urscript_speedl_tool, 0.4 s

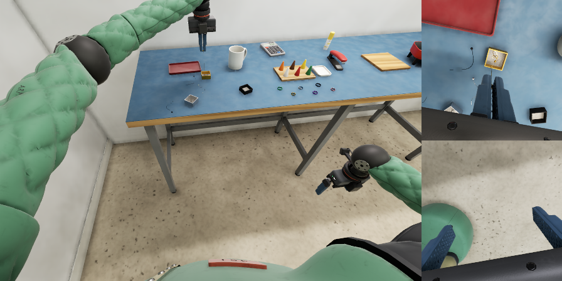R 469 669 303, 0 100 0, 99 0 14, 110. L -37 385 855, 0 100 0, 99 0 14, 4. Camera 1391, 0 78 63, 100 0 0

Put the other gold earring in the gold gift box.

speedl(in_tool([0.000, 0.000, 0.000, 0.00, 0.00, 0.00]), a=5) # right
rq_move(0) # right
speedl(in_tool([0.001, 0.003, 0.019, 0.00, 0.00, 0.00]), a=5) # left
rq_move(254) # left
